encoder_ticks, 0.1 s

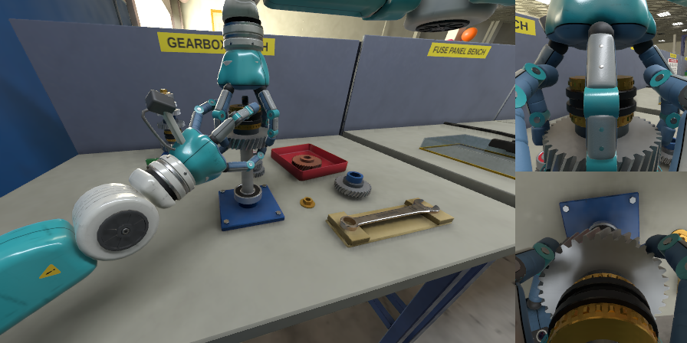R joints 81 49 -68 103 -89 91 44, 453 -163 173, 0 1 -100, -90 -43 -1, 92, tips 0 -52 124, 54 0 123, 0 53 123, -51 0 124. L joints 37 10 -56 89 -137 -10 -54, 448 -151 186, 40 -87 30, -73 -11 67, 93, tips 0 53 123, 53 0 123, 0 -53 123, -53 0 123. Torso joints 438. Base. Camera 160 -41 259, 79 -40 -46, -45 -89 0
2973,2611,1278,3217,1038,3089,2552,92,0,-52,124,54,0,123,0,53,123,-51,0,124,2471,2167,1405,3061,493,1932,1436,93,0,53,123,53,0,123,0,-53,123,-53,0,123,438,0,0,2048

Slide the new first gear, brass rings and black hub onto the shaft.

2974,2612,1279,3218,1039,3092,2553,86,0,-52,124,55,0,124,0,54,124,-51,0,124,2470,2167,1405,3062,492,1933,1435,93,0,54,123,53,0,123,0,-53,123,-53,0,123,438,0,0,2048
